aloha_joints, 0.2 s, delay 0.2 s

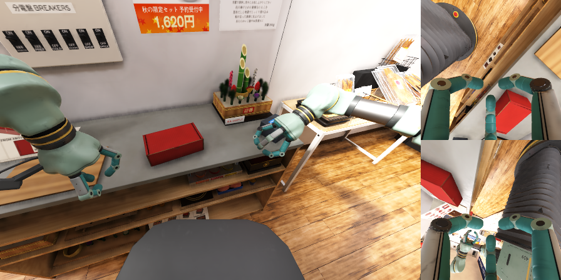R joints 100 54 -102 96 -59 82 -9, 456 -164 144, -22 73 -64, -96 -27 2, 30, tips 0 -23 133, 20 11 132, -20 11 132. L joints 102 63 -72 139 -115 132 114, 313 274 174, 5 1 -100, 13 99 2, 30, tips 0 23 133, 20 -11 133, -20 -12 133. Torso joints 255. Base. Head 0 42. Camera 109 0 497, 74 0 -67, 0 -100 0
[1.789, 1.098, -1.255, 2.424, -2.002, 2.296, 1.991, 0.21, 0.000, 0.023, 0.133, 0.020, -0.011, 0.133, -0.020, -0.012, 0.133, 1.751, 0.945, -1.783, 1.673, -1.035, 1.423, -0.163, 0.21, 0.000, -0.023, 0.133, 0.020, 0.011, 0.132, -0.020, 0.011, 0.132, 0.255, 0.000, 0.000, 0.000, -0.002, 0.732]

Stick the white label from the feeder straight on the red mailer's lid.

[1.789, 1.098, -1.255, 2.424, -2.002, 2.296, 1.991, 0.21, 0.000, 0.023, 0.133, 0.020, -0.011, 0.133, -0.020, -0.012, 0.133, 1.666, 1.053, -1.809, 1.537, -0.774, 1.236, -0.792, 0.21, 0.000, -0.023, 0.133, 0.020, 0.011, 0.132, -0.020, 0.011, 0.133, 0.255, 0.000, 0.000, 0.000, -0.001, 0.732]
